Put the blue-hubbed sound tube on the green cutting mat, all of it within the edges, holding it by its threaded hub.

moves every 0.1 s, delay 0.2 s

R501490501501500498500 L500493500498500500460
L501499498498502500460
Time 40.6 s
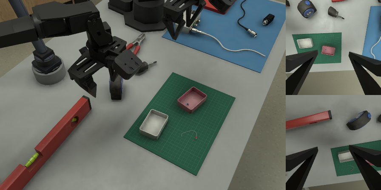C550 R477632363499600499560501580066 L528614400500600502560499580066

L502509494499505501460
L505520489500509501462
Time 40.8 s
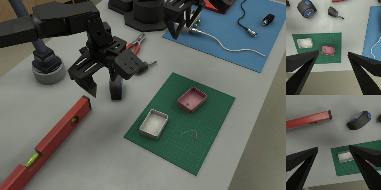C550 R477632363499600499560501580066 L528614400500600502560499580057

L507531484500512501500
L510537478499513501500
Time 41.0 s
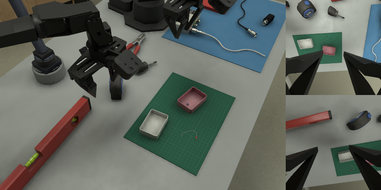C550 R477632363499600499560501580066 L528615399499600501563499578039

L513540473497514500500
L514543471497514500500
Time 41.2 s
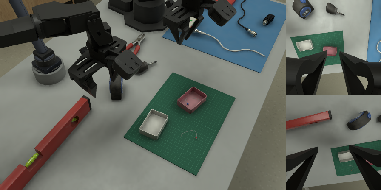C550 R477632363499600499560501580066 L530621396499600502569499573021

L514546471497514500500
L512548473498515500500
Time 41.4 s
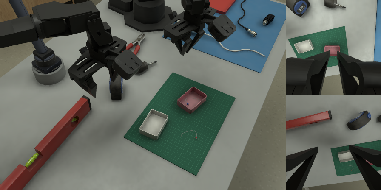C550 R477632363499600499560501580066 L531628392499600502575500567015

L511548475498515500500
L510543477497515501500
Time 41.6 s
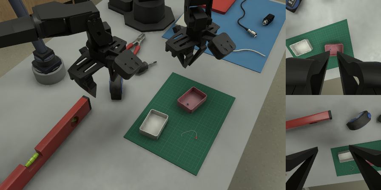C550 R477632363499600499560501580066 L533636388498600502580500560015

L508536480497514501500
L507526484497513500500
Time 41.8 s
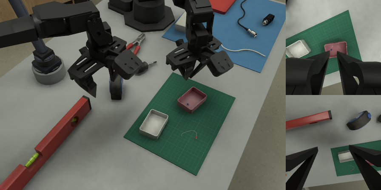C550 R477632363499600499560501580066 L535645385498600502585500552015

L506516488497511500500
L504507491497508500500
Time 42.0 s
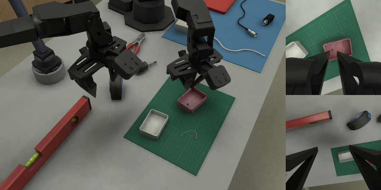C550 R477632363499600499560501580066 L536652382497600502589501545015

hold
hold
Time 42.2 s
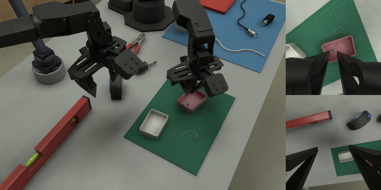C550 R477632363499600499560501580066 L536656381497600502592501539015

L503494494
hold
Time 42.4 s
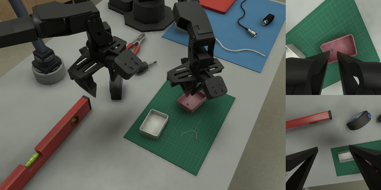C550 R477632363499600499560501580066 L537657381497600502593502537015

L502496493
L501499490497499499500
L500505490497498499500
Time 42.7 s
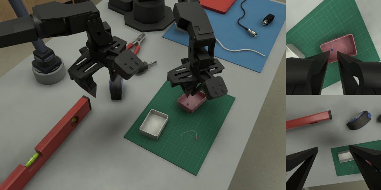C550 R477632363499600499560501580066 L537657381497600502593502537015

L499512492497497500500
L499514494
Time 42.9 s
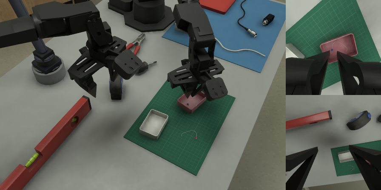C550 R477632363499600499560501580066 L537658381497600502593502537015

L499514497
L499510498
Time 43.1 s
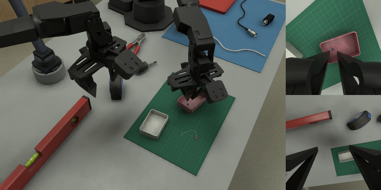C550 R477632363499600499560501580066 L537660379497600501592502539015

L499506498
hold
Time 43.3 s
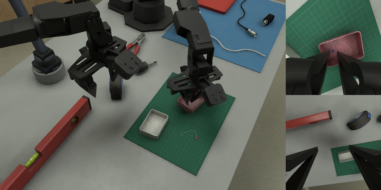C550 R477632363499600499560501580066 L537663379497600501592502539015

L499500498
hold
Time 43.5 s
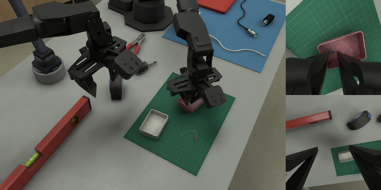C550 R477632363499600499560501580066 L537664379497600501592502539015

hold
hold
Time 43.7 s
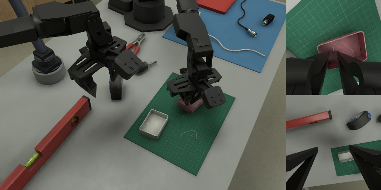C550 R477632363499600499560501580066 L537665379497600501592502539015

L499499498
L499500498499500500485
hold
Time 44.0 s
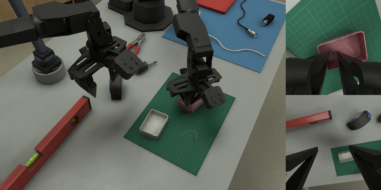C550 R477632363499600499560501580066 L537665379497600501592502539015

L499499498
hold
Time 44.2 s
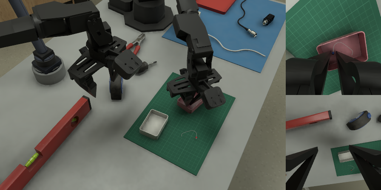C550 R477632363499600499560501580066 L537665379497600501592502539006

L499497498
L501486495497500499500
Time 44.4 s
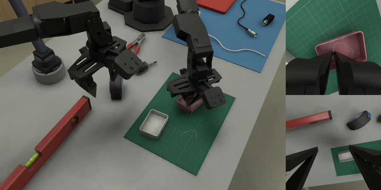C550 R477632363499600499560501580066 L537665379497600501592502539004

L502474492496500499500
L502465492495500498500
L502458492
L502456493
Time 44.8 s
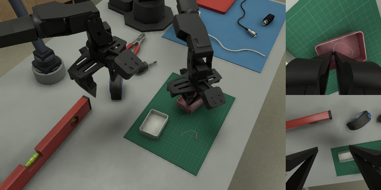C550 R477632363499600499560501580066 L537665379497600501592502539004

L502458494
L501465494
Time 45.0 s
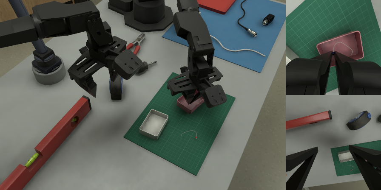C550 R477632363499600499560501580066 L537662379497600501592502539004

L501471494
hold
